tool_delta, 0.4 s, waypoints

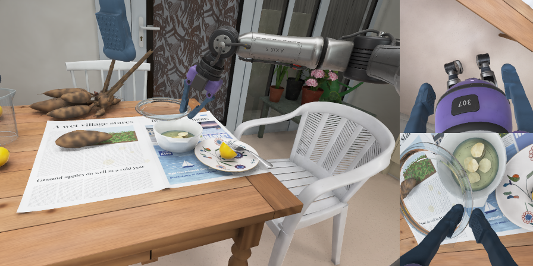R -10 262 667, -36 92 13, 86 38 -33, 11. L -92 37 185, 0 100 0, 41 0 91, 100. Camera 414, 4 44 90, 100 -9 0

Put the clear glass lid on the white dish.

R561526509501501501490 L500500500
